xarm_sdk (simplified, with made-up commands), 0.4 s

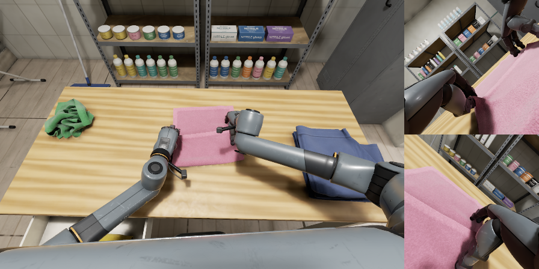R 548 -147 820, -3 1 -100, 100 0 -3, 96, tips 17 -9 123, 28 100 125, 6 108 124, -17 100 121. L 523 83 832, 58 -5 -81, -79 21 -58, 0, tips 14 -45 121, 24 -58 125, 6 -56 125, -13 -51 121. Base. Head -3 58. Camera 118 -3 1487, 53 -3 -85, -5 -100 0
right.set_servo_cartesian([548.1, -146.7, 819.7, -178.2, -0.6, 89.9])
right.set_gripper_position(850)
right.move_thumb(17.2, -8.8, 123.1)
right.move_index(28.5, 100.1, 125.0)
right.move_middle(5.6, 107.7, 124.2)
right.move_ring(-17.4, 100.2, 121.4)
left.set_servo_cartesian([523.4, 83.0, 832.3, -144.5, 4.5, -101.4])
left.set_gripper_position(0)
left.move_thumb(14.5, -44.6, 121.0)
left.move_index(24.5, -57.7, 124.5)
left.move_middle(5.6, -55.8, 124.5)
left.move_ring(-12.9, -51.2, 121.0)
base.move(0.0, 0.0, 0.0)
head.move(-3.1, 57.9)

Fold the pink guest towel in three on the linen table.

right.set_servo_cartesian([547.4, -147.1, 817.4, -177.7, -0.6, 89.9])
right.set_gripper_position(777)
right.move_thumb(17.1, -5.9, 124.0)
right.move_index(28.2, 95.6, 125.6)
right.move_middle(5.6, 102.7, 125.0)
right.move_ring(-17.4, 95.9, 121.4)
left.set_servo_cartesian([525.6, 87.8, 828.0, -147.1, 4.1, -101.6])
left.set_gripper_position(140)
left.move_thumb(17.2, -29.8, 123.5)
left.move_index(25.0, -61.8, 124.6)
left.move_middle(5.6, -61.3, 124.6)
left.move_ring(-13.8, -60.6, 120.9)
head.move(-3.1, 57.8)
